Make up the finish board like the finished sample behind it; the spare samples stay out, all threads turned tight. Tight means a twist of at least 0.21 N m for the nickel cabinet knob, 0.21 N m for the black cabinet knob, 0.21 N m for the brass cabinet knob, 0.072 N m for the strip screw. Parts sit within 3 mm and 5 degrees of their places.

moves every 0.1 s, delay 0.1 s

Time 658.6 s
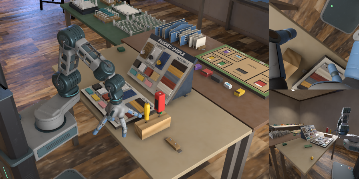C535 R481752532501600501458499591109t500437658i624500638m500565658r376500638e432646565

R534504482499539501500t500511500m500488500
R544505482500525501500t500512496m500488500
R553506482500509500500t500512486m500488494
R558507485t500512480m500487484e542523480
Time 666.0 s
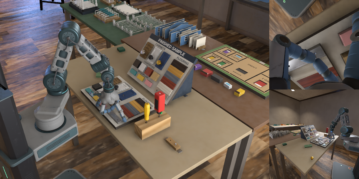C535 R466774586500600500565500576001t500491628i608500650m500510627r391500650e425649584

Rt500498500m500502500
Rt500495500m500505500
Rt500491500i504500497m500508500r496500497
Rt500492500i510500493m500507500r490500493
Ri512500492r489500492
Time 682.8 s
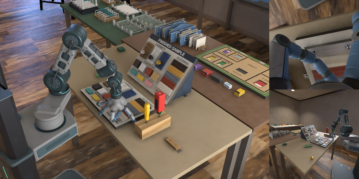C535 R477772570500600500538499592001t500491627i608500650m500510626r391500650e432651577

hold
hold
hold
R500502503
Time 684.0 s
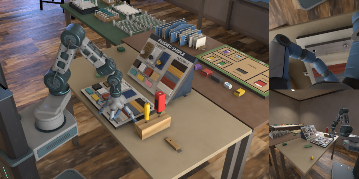C535 R477770571500600500538500592000t500491628i608500650m500510627r391500650e430650577

R502505501
R501505500
R501503500m500497497
R500503500
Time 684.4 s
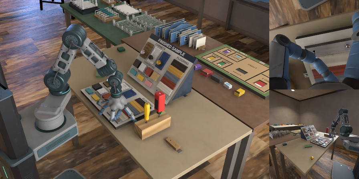C535 R477771571500600500538500592000t500491628i608500650m500510627r391500650e432651577

R500505500
R499507500
R499509500
R499509501
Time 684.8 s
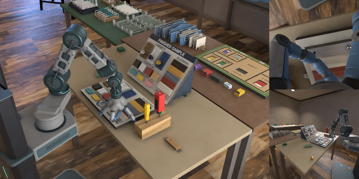C535 R477772570500600500538500592001t500491626i608500650m500510626r391500650e433651577

hold
hold
hold
hold
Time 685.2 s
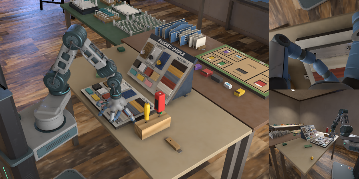C535 R477773570501600500539500592001t500490626i608500650m500510624r391500650e433651577

hold
R501502502
R501497503
R501493502
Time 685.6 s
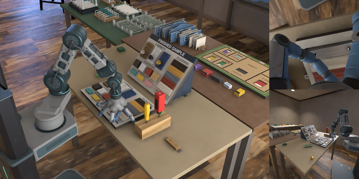C535 R477772570500600500538500592001t500490627i608500650m500510625r391500650e432651577

R500491501
R500493500
hold
hold
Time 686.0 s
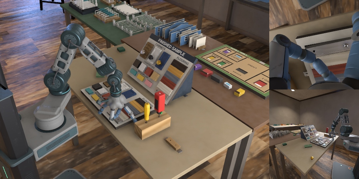C535 R477770571500600500538500592001t500490628i608500650m500510627r391500650e430650578

R500500499
hold
R500503499
R501505499501501500500
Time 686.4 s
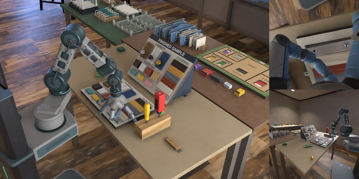C535 R477770570500600500538500592001t500490628i608500650m500510627r391500650e430650578

R501505499
R500503499500500500500
R499503500
R500505501
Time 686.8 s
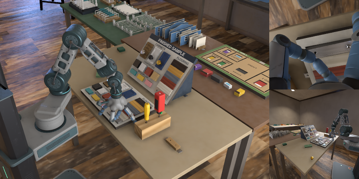C535 R477772570500600500539500592001t500490628i608500650m500510627r391500650e432650577

R500507500
R500508500
R500508501
hold
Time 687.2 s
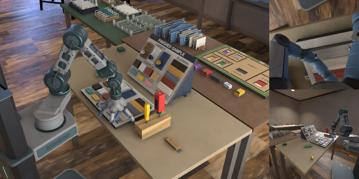C535 R477773569500600500539500592000t500489628i608500650m500509624r391500650e433651577

hold
hold
R502499504
R502494504m500500502
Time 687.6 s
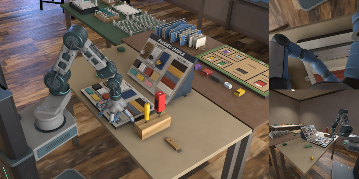C535 R476773569500600500539500592000t500489628i608500650m500508624r391500650e433651576

R501491503
R501490501
R500493500
hold
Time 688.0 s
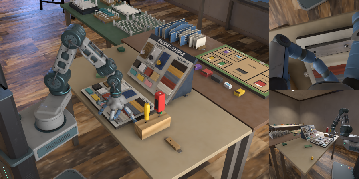C535 R477770570500600500539500592000t500490628i608500650m500510627r391500650e431650577

Rm500497498
hold
hold
R501503499
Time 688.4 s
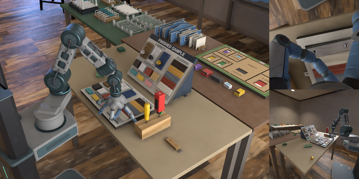C535 R477770570500600500539500592000t500490628i608500650m500510627r391500650e430650577

R500506499
R500505499
R500503500
R500503500
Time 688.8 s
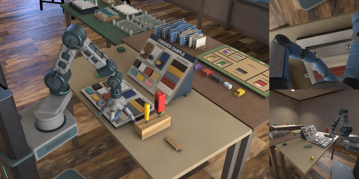C535 R477771570500600500539500592000t500490628i608500650m500510627r391500650e432650577

R500505500
R500506500
R499507500
R499505500m500497497
